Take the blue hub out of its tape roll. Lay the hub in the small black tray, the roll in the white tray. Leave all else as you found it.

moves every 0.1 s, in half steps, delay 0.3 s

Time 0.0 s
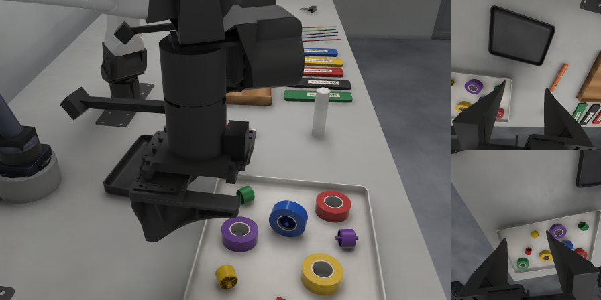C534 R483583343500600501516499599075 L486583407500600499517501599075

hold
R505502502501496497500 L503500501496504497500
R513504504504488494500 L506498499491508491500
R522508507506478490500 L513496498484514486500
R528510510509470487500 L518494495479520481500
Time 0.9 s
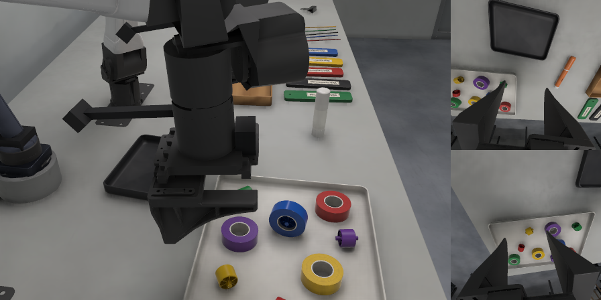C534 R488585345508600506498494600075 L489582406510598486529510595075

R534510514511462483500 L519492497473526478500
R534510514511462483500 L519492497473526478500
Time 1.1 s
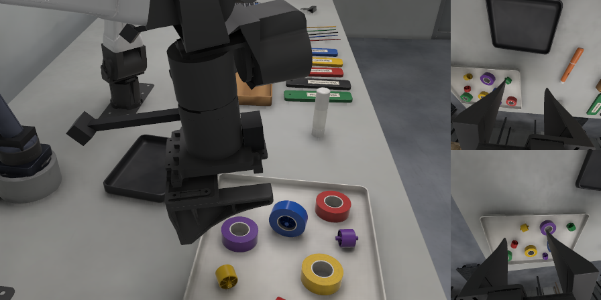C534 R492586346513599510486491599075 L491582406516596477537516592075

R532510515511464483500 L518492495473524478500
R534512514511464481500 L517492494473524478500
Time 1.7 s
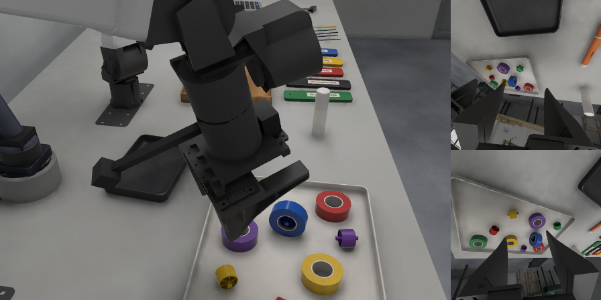C534 R501589349524593527451488586075 L496580405526582448562527574075

R532512515511464483500 L518490495475524477500
R533512517511462481500 L518488495474524475500
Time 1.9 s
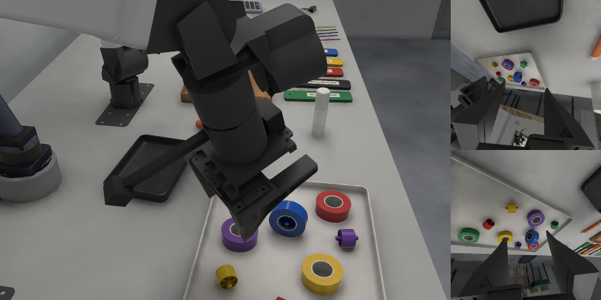C534 R504590350525591533441488579075 L498579405527575439569529566075

R535512516511462481500 L519488497472526476500
R534512514511464481500 L517490498472526476500
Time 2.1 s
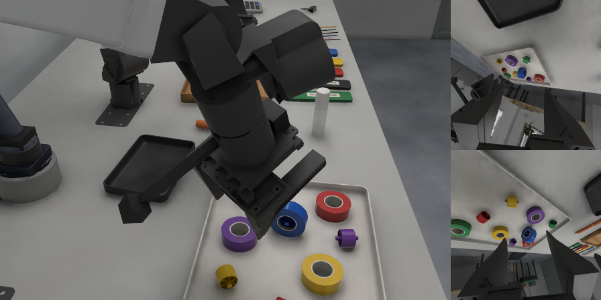C534 R507591352526588539431489572075 L499578405527567431576529558075

R532512515511464483500 L514490497473526478500
R533512517511464483500 L514488497472526476500
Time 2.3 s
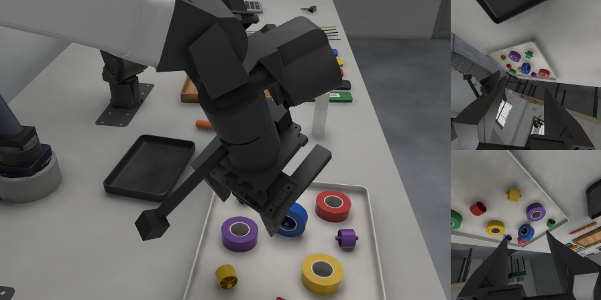C534 R510592353526585545422491562075 L501577405526559424582527550075

R532514519511464483500 L516488496472524476500
R532518522509466482500 L516488496472524476500
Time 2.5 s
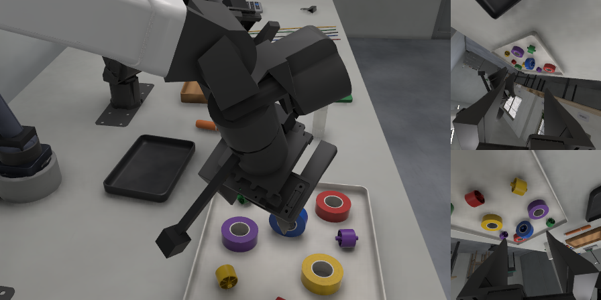C534 R513593354526582551415494553075 L503576404524550417588525540075

R527526527507476487500 L515490499476522479500
R523534531505488493500 L511492499480520483500
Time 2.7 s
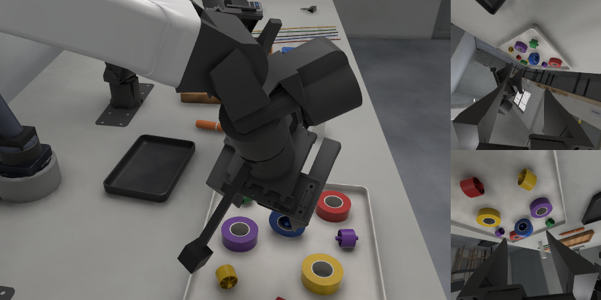C534 R516594356524579556409497542075 L504575404520541411592522531075

R515528526 L507494501486514487500
R508516516
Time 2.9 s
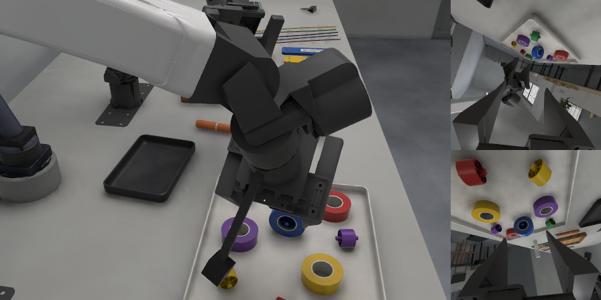C534 R519597358522577560406500534075 L505574404516532407596517523075

hold
R500504504
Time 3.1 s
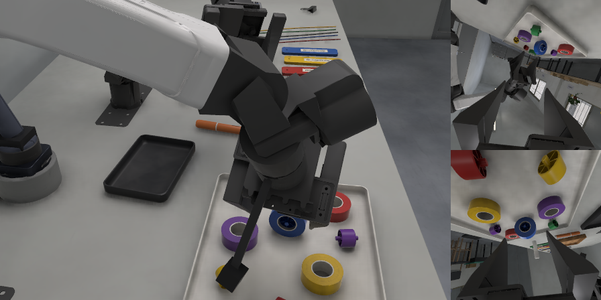C534 R520600361522576561405501532075 L506574404513527405597514517075

hold
hold
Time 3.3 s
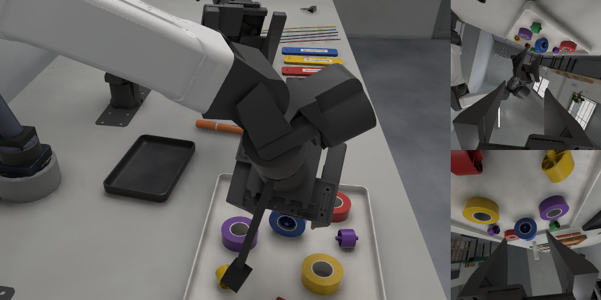C534 R521600361522576561405501532075 L506574404513526404598514517075

R502508508500498500500
R509518518500494500500
R514526527500492500500
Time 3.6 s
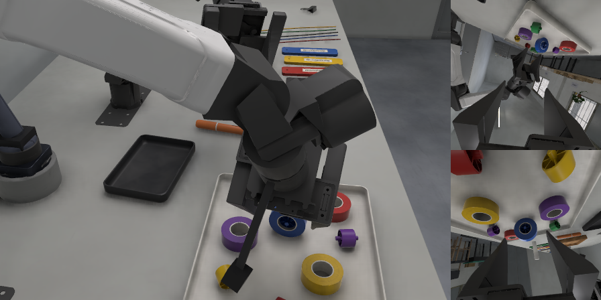C534 R521600362522576561405501532075 L506574404513526404598514517075

R514530531
R511530530502496499500
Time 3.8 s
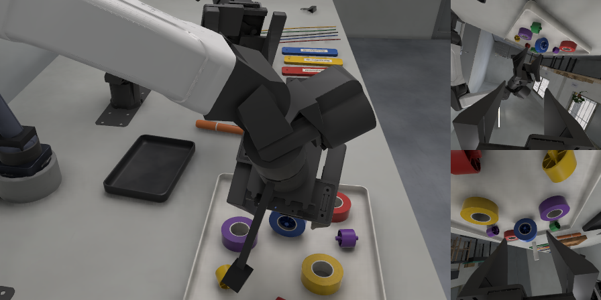C534 R521602363521576562405501531075 L506574404513526404598514517075

R510526524
R506518515
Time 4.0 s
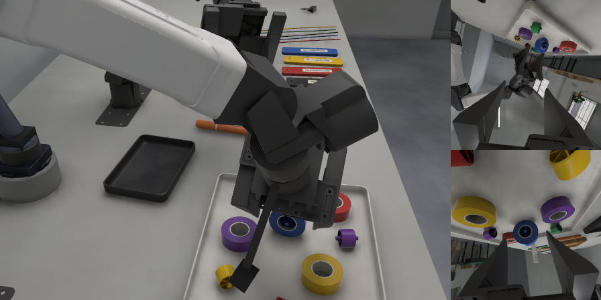C534 R522605365519576562404501529075 L506574404513526404598514517075

R504510507
hold
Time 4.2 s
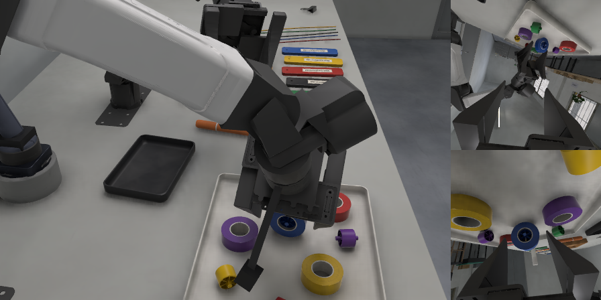C534 R523607368519576563404501528075 L506574404513526404598514517075

hold
R501502502498500501460
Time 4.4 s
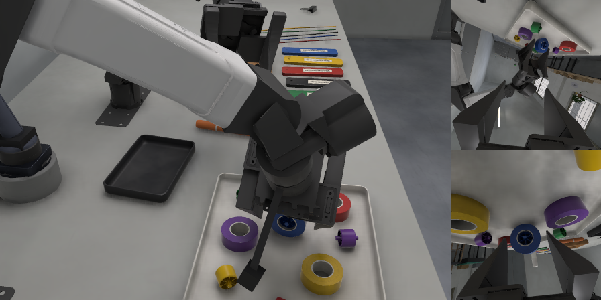C534 R523608369519575563404501528075 L506574404513526404598514517075

R501502502498500501460
R500502500500500500460
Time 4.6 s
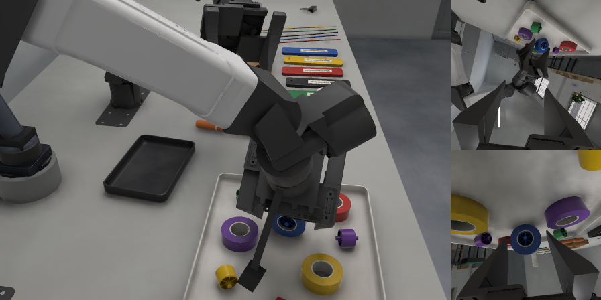C534 R523608369519576563404501528075 L506574404513526404598514517075

R499502498500500500460
R498502501500500500490
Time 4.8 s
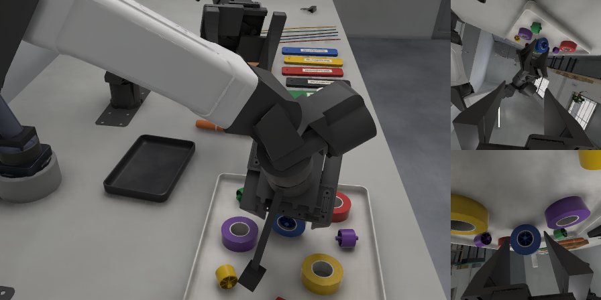C534 R524608369519576562404501527052 L506574404513526404598514517075

R498502501500500500490
R500502500500500500490
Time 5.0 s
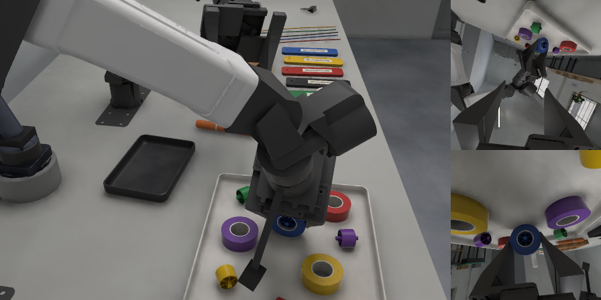C534 R524608369519576563404501527051 L506574404513526404598514517075

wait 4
R499484498498498501500 L499500489495506496489
R497464499498496501500 L499500480492508493471
R490442503500490500500 L497500472488512490500
R483428506502486499500 L496500466486514489482
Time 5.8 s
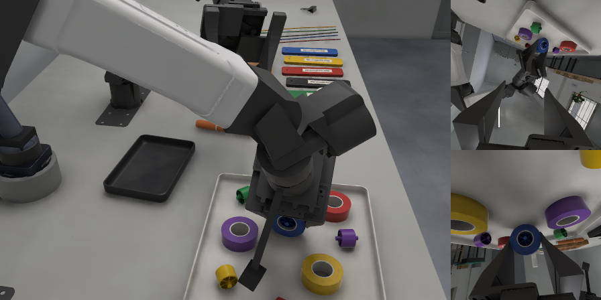C534 R524608369519576563404501527051 L506574404512526404598513516075

R467420515502480499500 L494502462485516488500
R453418522502476499500 L496502462485516488490
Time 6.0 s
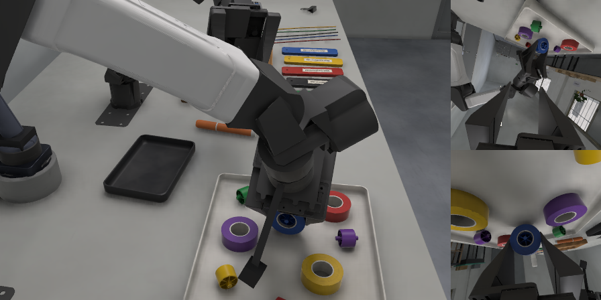C534 R523604369517576562403501526051 L506574402510523403598511513046

R443418525502472499500 L496502457486514489500
R443420525502472499500 L497502454489510492500
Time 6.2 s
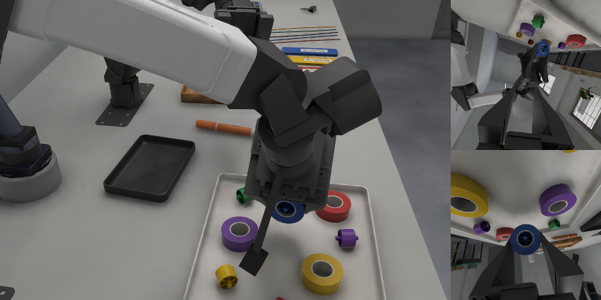C534 R521598369515576563402501521051 L506574399507518402599508508028

R448430522502476499500 L497502454494508496500
R458444519502480499500 L498502461497504499500
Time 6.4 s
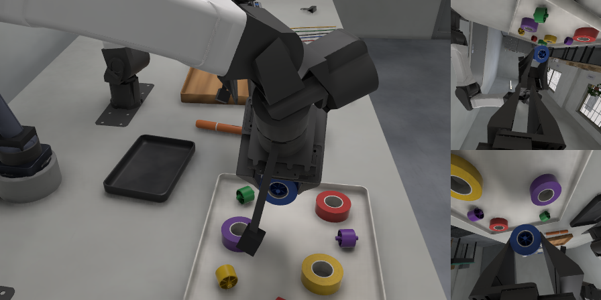C534 R517590371510576564401501513051 L506574395503513401600504503018

R473466514 L500500473
R486482507
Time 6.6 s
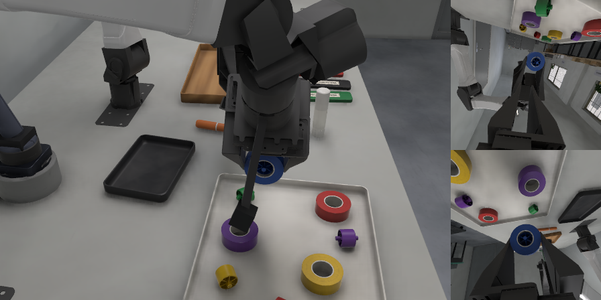C534 R511583373504576565400501505051 L506574391500510400600501500018

hold
R499494503502498499500
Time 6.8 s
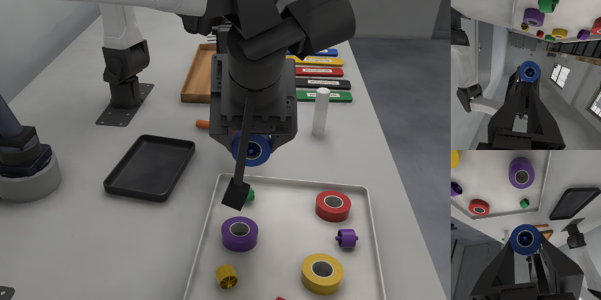C534 R508579375500576565400501499051 L505575387499509400600501499018

R499496503
L503500496
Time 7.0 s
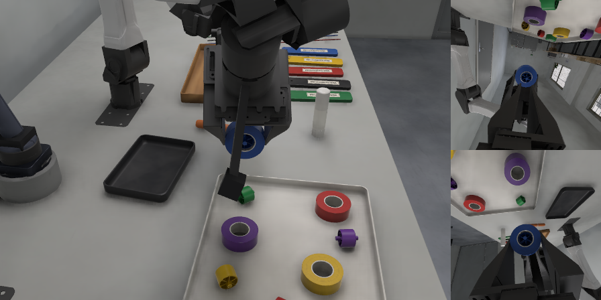C534 R507578375500576565400501498051 L505575387498509400600501498018

L503502485500500500500
L504504473500502500500
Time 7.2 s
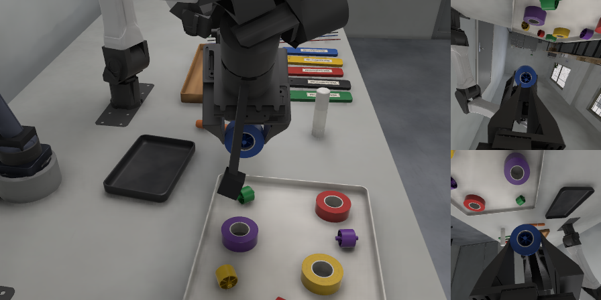C534 R507578375500576565400502498051 L505575387498509400600501498018

L502504465500504500500
L502502465500504500500
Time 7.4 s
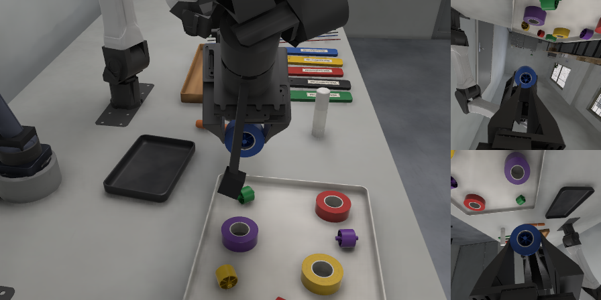C534 R507578375500576565400502498051 L505575386498509400600501498018

L501498470
L500498478
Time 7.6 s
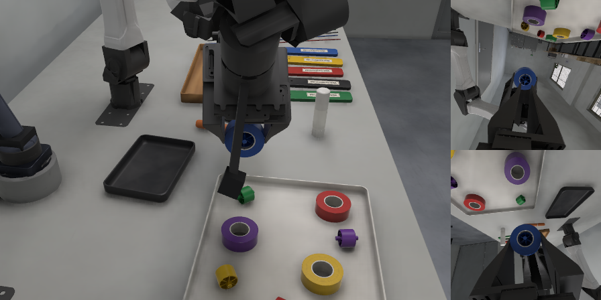C534 R507578375500576565400502498051 L506575383497509400600501497018

L502498486
hold
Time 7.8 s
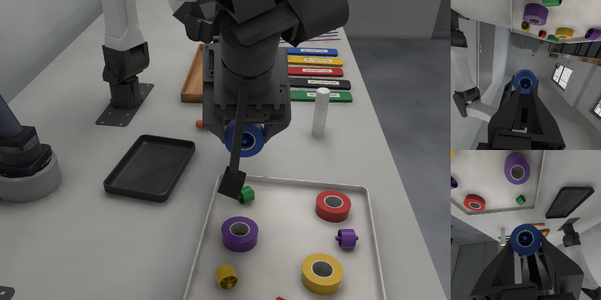C534 R507578375500576565400502498051 L506576380496509401600501496018

hold
hold
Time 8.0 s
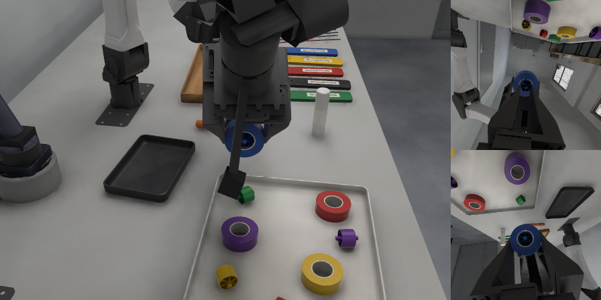C534 R507578375500576565400502498051 L505575378495509401600501496018

L502498499498500501482
hold
